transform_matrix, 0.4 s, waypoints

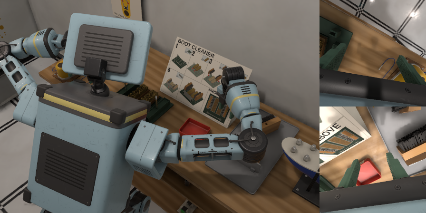R 466 -412 901, 1 1 -100, -52 -86 -2, 57. L 358 281 947, -1 0 -100, 0 100 0, 110. Base. Camera -525 -587 1955, 62 31 -72, 43 -90 -3
right matrix: 0.855 -0.518 0.014 0.466 -0.518 -0.855 0.012 -0.412 0.005 -0.018 -1.000 0.901; gripper: 0.057
left matrix: -1.000 -0.001 -0.007 0.358 -0.001 1.000 0.001 0.281 0.007 0.001 -1.000 0.947; gripper: 0.110
base: 0.000 0.000 0.000

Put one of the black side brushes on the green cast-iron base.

right matrix: 0.792 -0.610 0.017 0.532 -0.610 -0.792 0.007 -0.561 0.009 -0.015 -1.000 0.884
left matrix: -1.000 -0.001 -0.008 0.358 -0.001 1.000 0.002 0.281 0.008 0.002 -1.000 0.947
